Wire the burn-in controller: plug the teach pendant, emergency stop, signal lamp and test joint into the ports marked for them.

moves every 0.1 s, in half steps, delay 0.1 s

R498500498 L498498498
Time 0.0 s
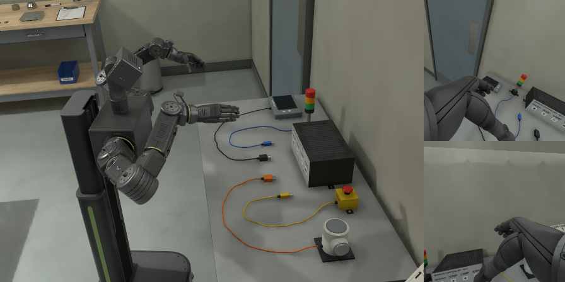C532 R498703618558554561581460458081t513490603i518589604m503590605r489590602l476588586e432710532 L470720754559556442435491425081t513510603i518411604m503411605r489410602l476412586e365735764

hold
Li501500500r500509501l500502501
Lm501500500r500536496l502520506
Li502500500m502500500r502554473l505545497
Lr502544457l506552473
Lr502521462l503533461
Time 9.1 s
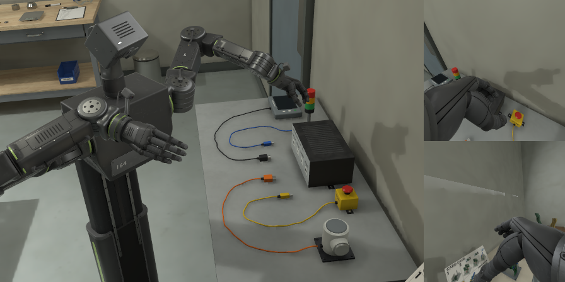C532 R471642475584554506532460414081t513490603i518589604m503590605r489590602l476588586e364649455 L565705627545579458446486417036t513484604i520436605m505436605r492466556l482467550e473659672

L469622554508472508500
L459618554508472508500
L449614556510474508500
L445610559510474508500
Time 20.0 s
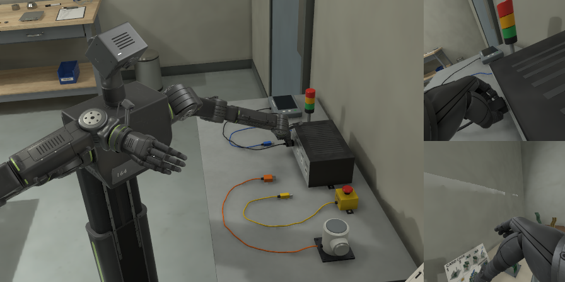C532 R470649476584554506532460414081t513490603i518589604m503590605r489590602l476588586e364656455 L568790699535593505514500401018t510476604i519446605m503445606r491464547l481465542e488721656

L509500496500506498500t506470487m501518492
L502500500500510498500t506471487i498516494
L492500502500510498500
L491498504500510500500t506472488m500517492
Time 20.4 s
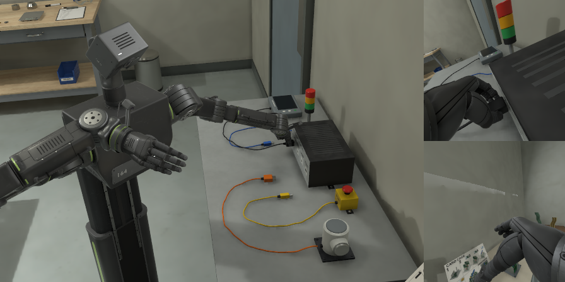C532 R470649476584554506532460414081t513490603i518589604m503590605r489590602l476588586e364656455 L567790699536593504510500400018t511476604i519445605m505445606r491464547l481465542e486721657

hold
L494498501
Lt504470487
hold
Lt503469486i498517494m500517492
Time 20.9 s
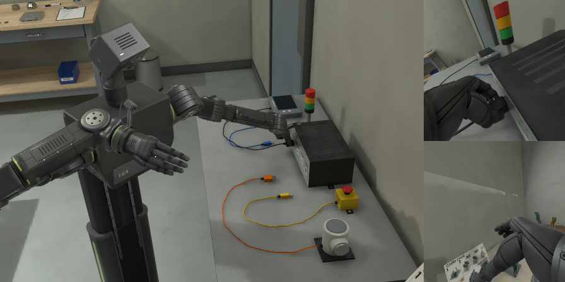C532 R471649475584554506532460414081t513490603i518589604m503590605r489590602l476588586e364656455 L567790700536593503508500400018t512477604i520446605m504446606r491464547l481465542e485721658

Lt502476491i499513496m500513495
L498500500t500491498i500504499m500505499
L500500502t500501500i500499500m500499500
L502500502t500501500i499498500
L500496500t500501500i499498500m500498500
L494482499t500501500i499497500m500497500
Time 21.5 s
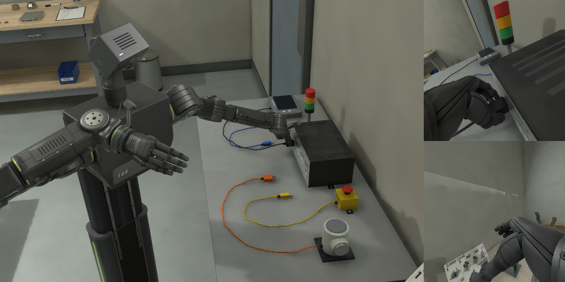C532 R471649475584554506532460414081t513490603i518589604m503590605r489590602l476588586e364656455 L567790700536593503508500400023t512479605i519444605m504444606r491464547l481465542e486721658

L485462495t501505500i500495500m500494500r500501501l500500501
L472434477l501502502
L464412457500502500500t501501500i501499500m501498500r500502505l500501503e440456542
L466412432502510508500t500499500i501500500r500501504l501501505e455426549
